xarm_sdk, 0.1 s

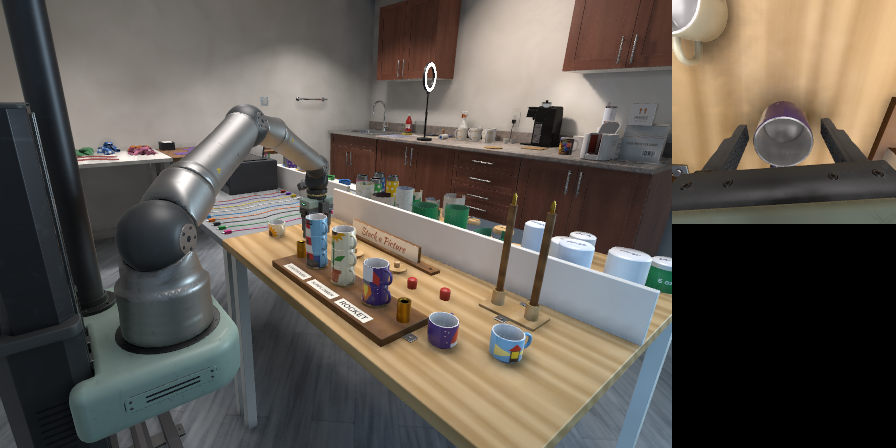R 594 390 32, -1 0 -100, 99 16 -1, 84. Base. Camera -58 -618 455, 56 77 -31, 81 -58 1
arm.set_servo_cartesian([593.9, 390.5, 32.2, -179.7, 0.0, 99.1])
arm.set_gripper_position(647)
base.move(0.0, 0.0, 0.0)

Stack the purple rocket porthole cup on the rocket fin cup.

arm.set_servo_cartesian([594.0, 391.1, 26.7, -179.8, -0.1, 99.1])
